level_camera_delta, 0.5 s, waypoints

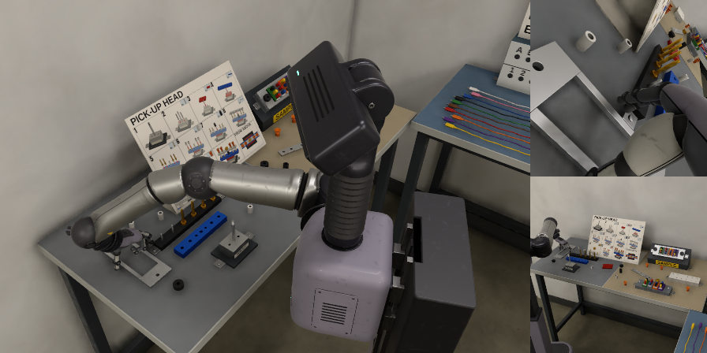R -340 966 813, 0 100 0, 61 -1 79, 81, tips 13 -10 103, 20 89 104, 5 90 105, -8 34 56. Base. Camera 1833, 0 65 76, 100 0 0

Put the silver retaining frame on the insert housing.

R500507500500500500500t500500500i500500500m498498500r500500500 B500500500
